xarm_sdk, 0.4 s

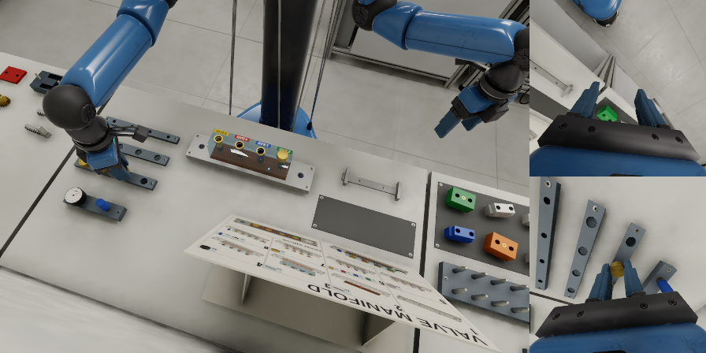R 566 -219 892, 0 0 -100, 81 59 0, 24. L 249 493 966, 0 0 -100, -57 82 0, 64. Base. Camera 783 180 1534, -43 -11 -90, -30 95 3
right.set_servo_cartesian([565.7, -219.1, 891.6, 179.8, 0.0, 126.2])
right.set_gripper_position(218)
left.set_servo_cartesian([248.8, 493.4, 966.5, 180.0, 0.0, -145.0])
left.set_gripper_position(577)
base.move(0.0, 0.0, 0.0)

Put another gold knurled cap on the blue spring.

right.set_servo_cartesian([539.5, -157.9, 916.3, 180.0, -0.1, 140.2])
right.set_gripper_position(0)
left.set_servo_cartesian([248.4, 493.6, 966.5, 180.0, 0.0, -145.0])
base.move(0.1, -0.2, 0.0)
